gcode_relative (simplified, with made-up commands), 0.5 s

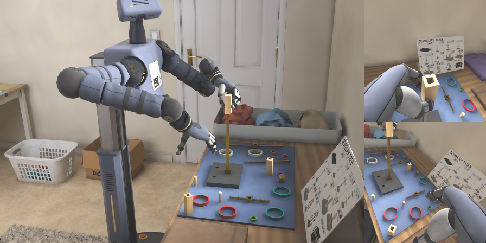R 371 -376 312, -17 24 -95, 82 57 0, 96, tips 15 -12 123, 21 106 124, 4 106 125, -13 107 122, -28 104 102. L 435 2 348, 4 -63 -77, -100 -4 -3, 22, tips 15 -30 124, 23 -66 125, 7 -67 125, -10 -43 56, -22 -42 51. Base. Camera 655 -1616 892, -24 91 -35, 97 24 -4

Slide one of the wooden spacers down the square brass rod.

T2 G91 G1 X0.2 Y-0.2 Z-89.2 A0.0 B0.0 C0.0 S7.1
